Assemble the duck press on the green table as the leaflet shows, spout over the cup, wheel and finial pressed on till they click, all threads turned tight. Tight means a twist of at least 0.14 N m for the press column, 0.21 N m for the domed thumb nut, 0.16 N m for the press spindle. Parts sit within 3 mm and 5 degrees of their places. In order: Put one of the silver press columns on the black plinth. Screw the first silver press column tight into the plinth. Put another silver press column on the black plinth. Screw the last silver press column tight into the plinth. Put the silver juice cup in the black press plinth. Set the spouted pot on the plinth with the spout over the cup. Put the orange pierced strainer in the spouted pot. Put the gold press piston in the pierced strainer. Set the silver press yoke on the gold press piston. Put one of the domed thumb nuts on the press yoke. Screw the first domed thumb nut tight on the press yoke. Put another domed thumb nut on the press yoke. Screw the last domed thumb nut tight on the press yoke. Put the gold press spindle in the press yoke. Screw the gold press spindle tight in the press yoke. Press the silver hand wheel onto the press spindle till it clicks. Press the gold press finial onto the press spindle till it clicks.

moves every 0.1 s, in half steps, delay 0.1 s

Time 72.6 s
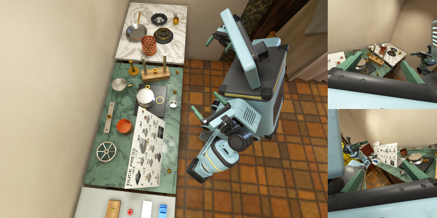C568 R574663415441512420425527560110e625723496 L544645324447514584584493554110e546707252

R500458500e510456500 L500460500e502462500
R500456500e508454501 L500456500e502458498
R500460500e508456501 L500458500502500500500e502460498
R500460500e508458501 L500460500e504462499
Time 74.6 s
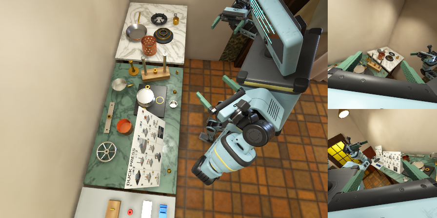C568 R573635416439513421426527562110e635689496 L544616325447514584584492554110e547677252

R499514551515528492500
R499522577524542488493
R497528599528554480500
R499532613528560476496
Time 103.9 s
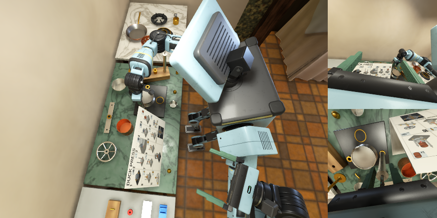C568 R464707352500600500508500400038e492660423 L531616253409514539539493592110e574677195

R500502500500386500500
R500500500500392500497
R500500500500430500500
R499500498500476500497
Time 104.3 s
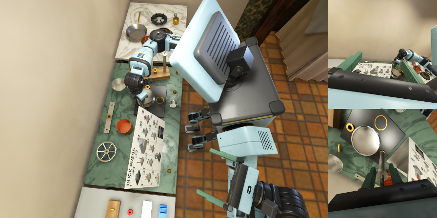C568 R464707352500600500580500440035e492660423 L531616253409514539539493592110e574677195

hold
R500500500500500500497
hold
R500500500500500500497
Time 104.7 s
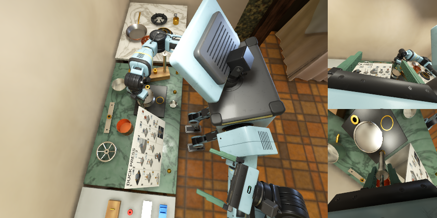C568 R464707352500600500586500449029e492660423 L531616253409514539539492592110e574677195

R500500500
R500500500500500500497
hold
R500500500500506500500
R500500500500544500500
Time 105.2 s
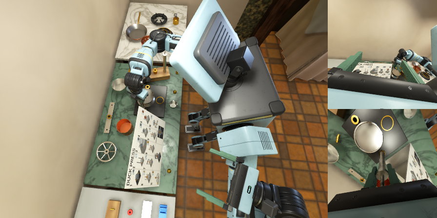C568 R464707352500600500586500449028e492660423 L531616253409514539539493592110e574677195

R500500500502586499500
R502500499502606499500
R502500499500612500500
R500500500500612500500e500496500
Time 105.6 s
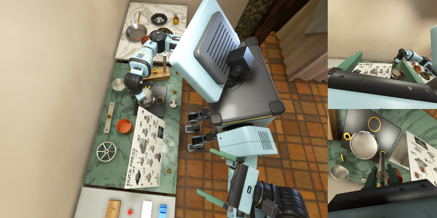C568 R464707352500600501538500408028e492660423 L531616253409514539539493592110e574677195

R500500500500614500500
R500500500500614500500
R500500500500612500500
R502500499500612500500
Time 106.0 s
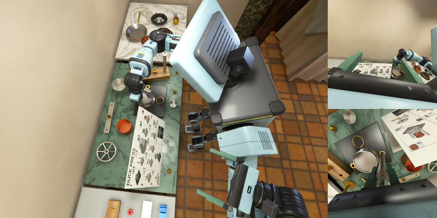C568 R464707352501600500465500406028e492660423 L531616253409514539539493592110e574677195

R502500499500614500500
R500500500500612500500
R500500500500612500500
R500500500502614499500e499496498
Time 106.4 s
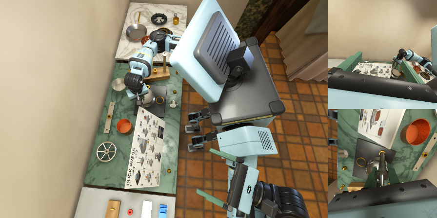C568 R464707352500600500406500465028e492661423 L531616253409514539539493592110e574677195

R500500500502614499500
R502500499500612500500
R500500500500612500500
R499498498500612500500
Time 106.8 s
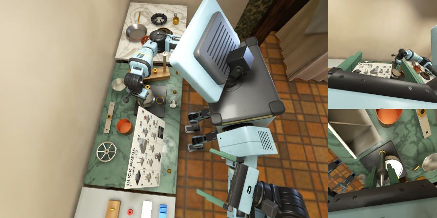C568 R464708352500600500418500557028e492661423 L531616253409514539539492592110e574677195

R500498500500612500500
R500498500500612500500
R500498500500614500500
R500498500500614500500
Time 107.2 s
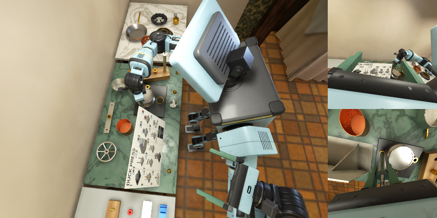C568 R464708352500600500488500599028e492662423 L531616253409514539539492592110e574677195

R500498500500614500500e499494498
R500498500502612499500
R500498500502612499500
R500498500500614500500
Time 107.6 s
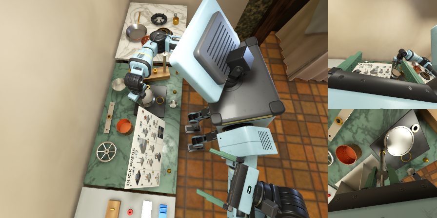C568 R464708352500600500567499574028e492662423 L531616253409514539539493592110e574677195

R500498500500612500500
R500498500500612500500
R500498500500582500500
R500498500500538500500
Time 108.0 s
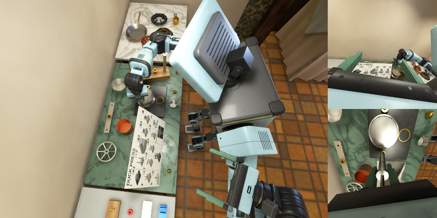C568 R464708352500600500600500501028e492663423 L531616253409514539539493592110e574677195

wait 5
R500496500
hold
hold
R500496500500500500511
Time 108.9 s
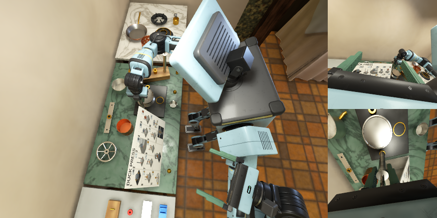C568 R464708352500600500600500492028e492663423 L531616253409514539539492592110e574677195

hold
hold
hold
R502502499502488499500
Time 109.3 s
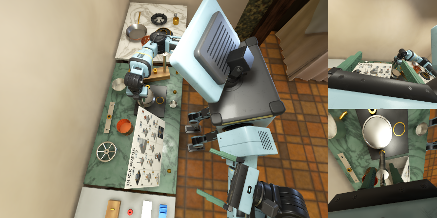C568 R464707352500600500600500492039e492662423 L531616253409514539539493592110e574677195

R502502499500446500500
R502500499500404500500
R500500500500388500500
R500500500500388500500
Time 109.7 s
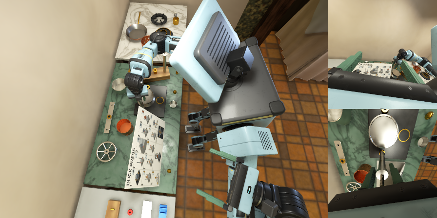C568 R464707352500600500595500530039e492662422 L531616253409514539539492592110e574677195

R500500500500386500500
R500500500500386500500e500490504
R500500500500388500500
R500498500500388500500
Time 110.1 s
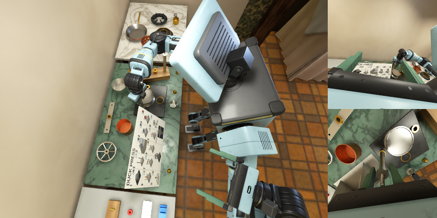C568 R464707352500600501529499596039e492661422 L531616253409514539539492592110e575677195

R500498500500388500500
R500500500500388500500
R500500500499388498500
R500500500499388498500
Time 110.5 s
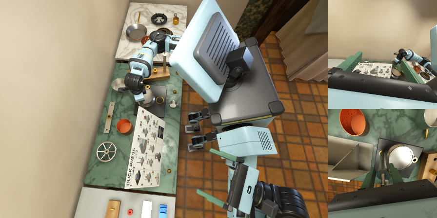C568 R464707352500600501448499585039e492661422 L531616253409514539539493592110e575677195

R500500500498388501500
R500500500498386501500
R500500500500388500500
R500502500500388500500e500492500
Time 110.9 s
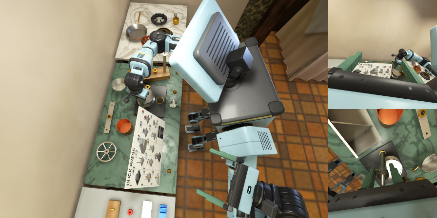C568 R464707352500600500404500527039e492661423 L531616253409514539539493592110e575677195

R500500500500388500500
R500498500500388500500
R500500500500388500500
R500500500500388500500
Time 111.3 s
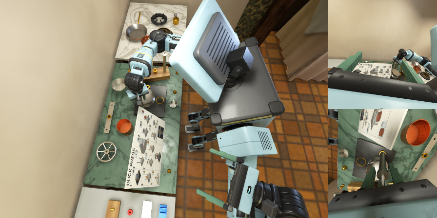C568 R464707351500600500423500437039e492660423 L531616253409514539539493592110e575677195

R500500500500388500500
R500500500500388500500
R500500500500388500500
R500500500500388500500
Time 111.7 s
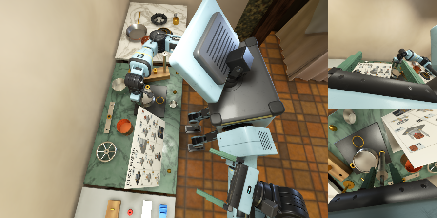C568 R464707351500600500486500401039e492660423 L531616253409514539539492592110e575677195

R500500500500388500500
R500500500500386500500e500492500
R500500500500392500497
R500500500500430500500
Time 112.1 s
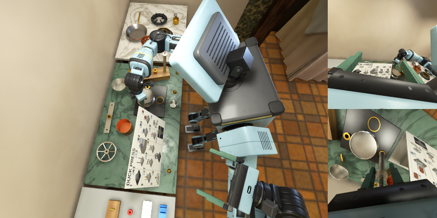C568 R464707351500600500566500425039e492660423 L531616253409514539539493592110e575677195

R500500500500474500497
hold
R500500500500500500497
hold
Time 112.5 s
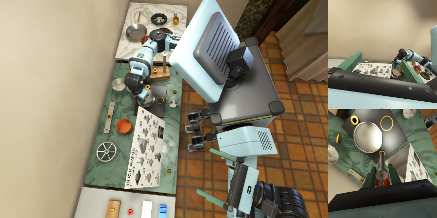C568 R464707352500600500586500449030e492659423 L531616253409514539539493592110e575677195

R500500500500502500497
hold
R502500499500500500497
hold
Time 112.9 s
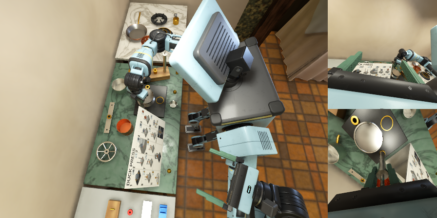C568 R464707352500600500586500448027e492659423 L531616253409514539539492592110e575677195

R502500499500504500500
R502500499500542500500
R502500499500586500500
R502500499500608500500
R502500499500614500500
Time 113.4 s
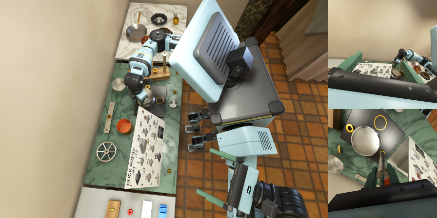C568 R464707352500600500557500418027e492660423 L531616253409514539539492592110e575677195

R502500499500614500500
R502500499500614500500
R502500499500614500500
R502500499500614500500e499496498
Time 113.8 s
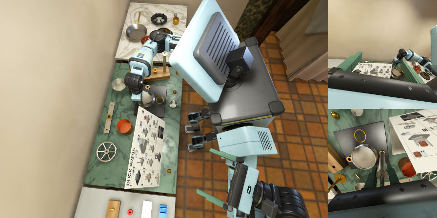C568 R464707352500600500475500403027e492661423 L531616253409514539539493592110e575677195

R504500498500612500500
R504500498500612500500
R502500499500614500500
R502500499500612500500
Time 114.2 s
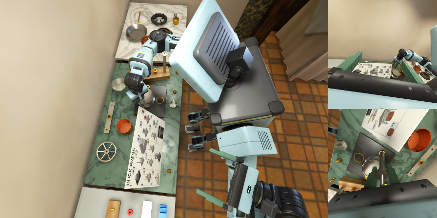C568 R464707352500600500416500446027e492660423 L531616253409514539539492592110e575677195

R501500497500600500500
R501500497499572498500
R502500499500548500500
R502500499500540500500
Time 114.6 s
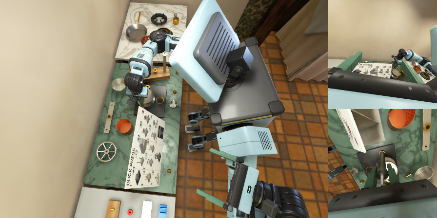C568 R464707352500600500402500519027e492661423 L531616253409514539539493592110e575677195

R501500497500538500500
R502500499500538500500
R502500499500538500500
R501500497500536500500
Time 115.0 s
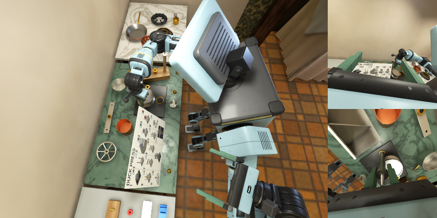C568 R464707352500600500412500547027e492661423 L531616253409514539539493592110e575677195

R501500497500536500500
R502500499500538500500
R502500499500538500500e500494500
R501500497500538500500
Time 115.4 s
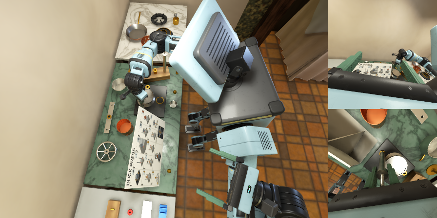C568 R464707352500600500429500570027e492661423 L531616253409514539539493592110e575677195

R501500497500540500500
R502500499500566500500
R502500499500594500500
R502500499500608500500
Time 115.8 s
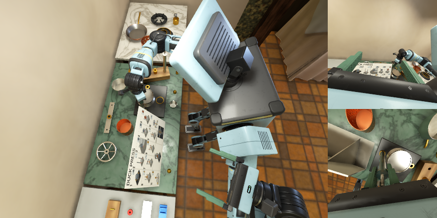C568 R464708352500600500456500590027e492661423 L531616253409514539539493592110e575677195

R502500499500612500500
R501500497500612500500
R501500497500614500500
R502500499500614500500
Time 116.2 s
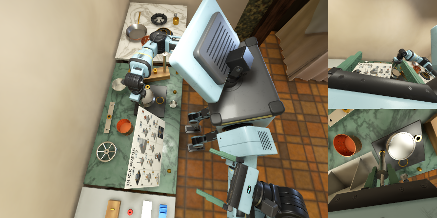C568 R464708352500600500547500588027e492662422 L531616253409514539539493592110e575677195

R502500499500612500500e500496500
R502500499500612500500
R502500499500612500500
R502500499500592500500
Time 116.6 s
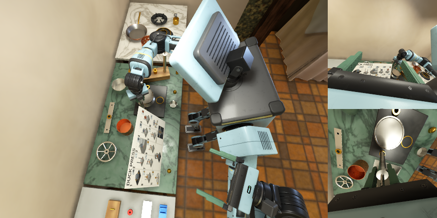C568 R464708352500600500594500533027e492662423 L531616253409514539539493592110e574677195

R502500499500548500500
hold
hold
R502500499500498500511
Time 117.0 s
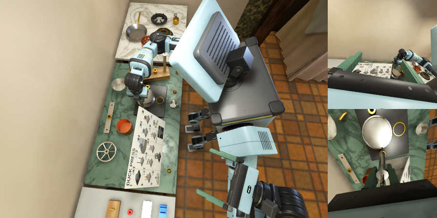C568 R464708352500600501600500491027e492662422 L531616253409514539539493592110e574677195

hold
hold
hold
R500500500500494500500
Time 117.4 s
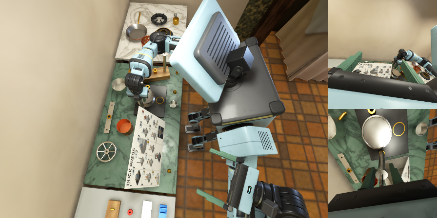C568 R464708351500600501600500491038e492662422 L531616253409514539539492592110e575677195

R500500500500456500500
R497500499500412500500
R497500499500390500500
R500500500500384500500
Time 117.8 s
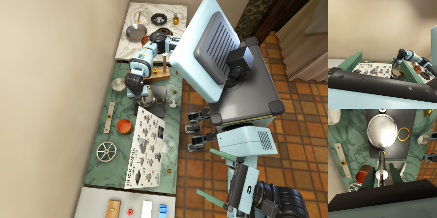C568 R464708351500600500597500525038e492662422 L531616253409514539539493592110e574677195

R500498500500384500500
R500498500500384500500
R500500500500384500500
R500500500500384500500
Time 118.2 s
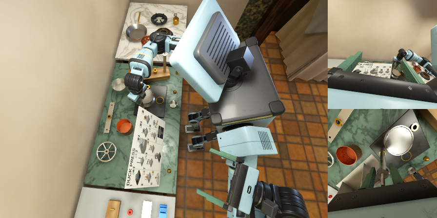C568 R464707351500600501543499590038e492662422 L531616253409514539539493592110e574677195

R500500500500384500500e500490500
R500500500500384500500
R500500500500384500500
R500502500499384498500
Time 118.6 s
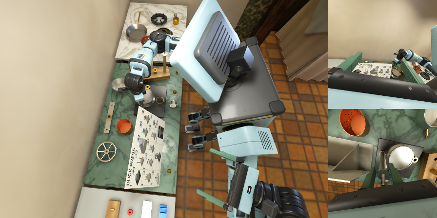C568 R464707351500600501448499585038e492661422 L531616253409514539539493592110e574677195

R500500500499384498500
R500500500500384500500
R500500500498384501500
R500500500498384501500
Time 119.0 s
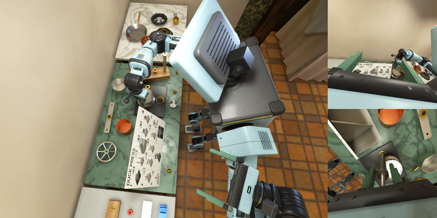C568 R464708351500600501401500514038e492661422 L531616253409514539539492592110e574677195

R501500502500384500500
R500500500500384500500
R500500500500384500500
R500500500500390500497
